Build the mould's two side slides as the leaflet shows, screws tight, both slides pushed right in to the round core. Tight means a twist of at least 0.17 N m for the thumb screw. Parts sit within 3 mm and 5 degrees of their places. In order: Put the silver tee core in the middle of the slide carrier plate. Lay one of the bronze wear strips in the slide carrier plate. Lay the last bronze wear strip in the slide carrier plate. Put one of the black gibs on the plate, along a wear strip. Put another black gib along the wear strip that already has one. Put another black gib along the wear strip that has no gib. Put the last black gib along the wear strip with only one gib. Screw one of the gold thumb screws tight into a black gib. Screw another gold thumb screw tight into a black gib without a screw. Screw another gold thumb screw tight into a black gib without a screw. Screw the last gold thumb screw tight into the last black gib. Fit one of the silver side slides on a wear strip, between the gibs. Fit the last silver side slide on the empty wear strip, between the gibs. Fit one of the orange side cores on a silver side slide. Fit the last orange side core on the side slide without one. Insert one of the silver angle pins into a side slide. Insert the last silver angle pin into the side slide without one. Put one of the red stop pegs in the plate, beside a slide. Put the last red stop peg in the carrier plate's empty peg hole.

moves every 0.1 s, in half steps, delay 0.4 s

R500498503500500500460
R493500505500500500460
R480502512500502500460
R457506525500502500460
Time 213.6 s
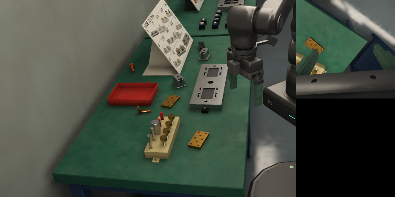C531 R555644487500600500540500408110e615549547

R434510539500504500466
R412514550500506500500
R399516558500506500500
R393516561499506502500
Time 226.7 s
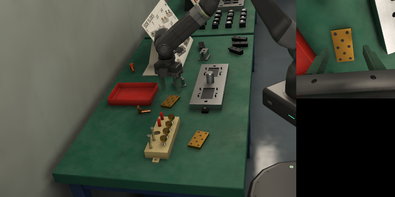C531 R498693590501600500585499447067e564569572

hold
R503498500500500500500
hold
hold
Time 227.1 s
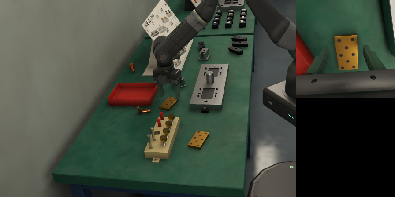C531 R497698589500600500586500449067e559573571

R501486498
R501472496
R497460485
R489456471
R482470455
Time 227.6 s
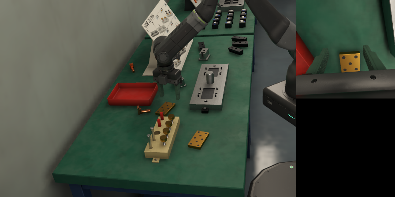C531 R497698589500600500586500449067e559573571

R479494446500502500500
R483520451
R487536465
R495536481
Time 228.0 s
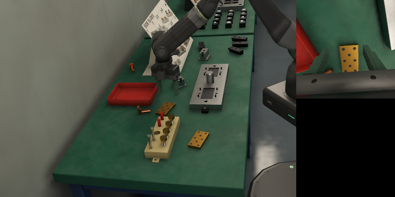C531 R495691586500600500586500449067e562570570

R501530493
R501516498
hold
hold
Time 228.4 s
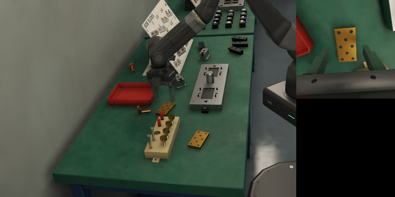C531 R491694576500600500586500448067e559573565

hold
R503506500
R503512500
R503516500
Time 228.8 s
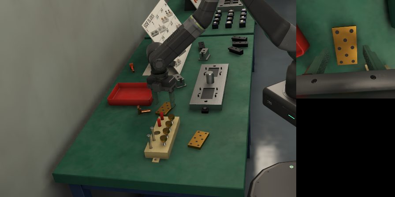C531 R490698575500600500586500448067e557575564

R503514500
R503512500
R501508498
hold
hold
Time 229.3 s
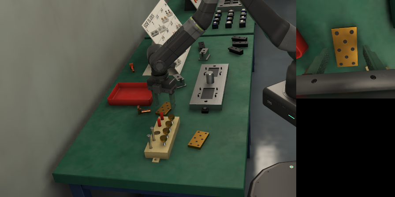C531 R491701575500600500586500448067e555577564

R503498500500500500460
R503498500500500500460
R503498500500500500460
R503498500500500500460
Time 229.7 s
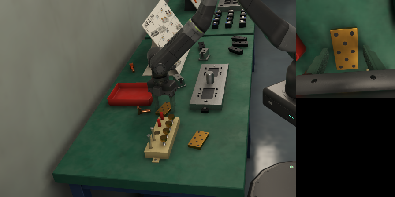C531 R490703575500600500586500448067e554578564

R503498500500500500460
R503498500500500500490
R503498500500500500490
R503498500500500500490
hold
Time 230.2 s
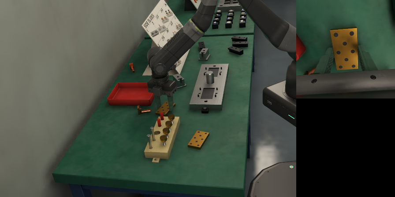C531 R491703575500600500586500448048e554578564

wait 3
R501488498
R503478500
R509464502
R522454504499496502500
R547444511499492502500
R575446518500488500500
R594456523502484501500
R604468526500480500500
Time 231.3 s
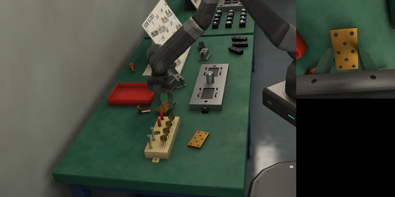C531 R491699575501600500586500448048e556576564

R611476527501480498500
R610484528501480498500
R600496525500482500500
R582508519500486500500
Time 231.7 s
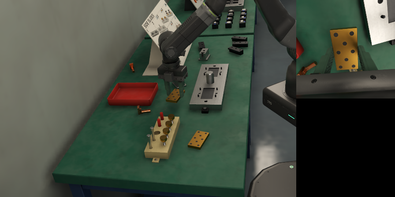C531 R506689579499600500590501456048e570565566

R554520512501490498500
R529528508
R513526503500498500500
R506518499
